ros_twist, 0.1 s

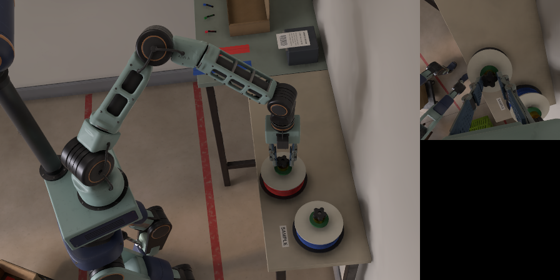R 548 -128 940, 0 0 -100, 87 -49 0, 37. Camera 122 -928 2346, 15 56 -81, 90 -41 -12

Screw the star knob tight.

twist: {linear: {x: 0.000, y: 0.000, z: 0.000}, angular: {x: 0.00, y: 0.01, z: 0.03}}
gripper: {position: 0.000}
